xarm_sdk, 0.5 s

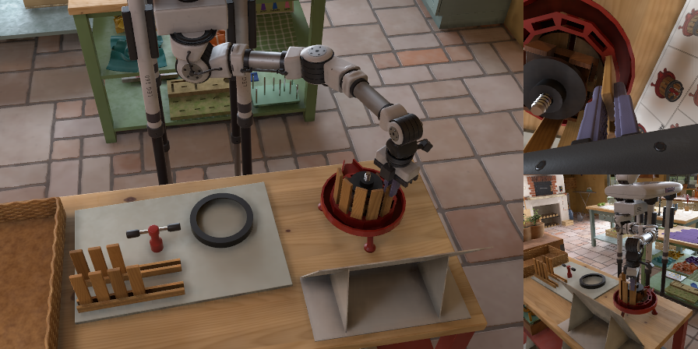R 705 469 202, 0 0 -100, 86 51 0, 9. Base. Camera 1698 -50 1439, -66 11 -74, 16 99 0
arm.set_servo_cartesian([704.8, 469.3, 201.6, -179.8, 0.0, 120.4])
arm.set_gripper_position(71)
base.move(0.0, 0.0, 0.0)

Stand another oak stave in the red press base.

arm.set_gripper_position(202)
base.move(-0.1, -0.1, 0.0)
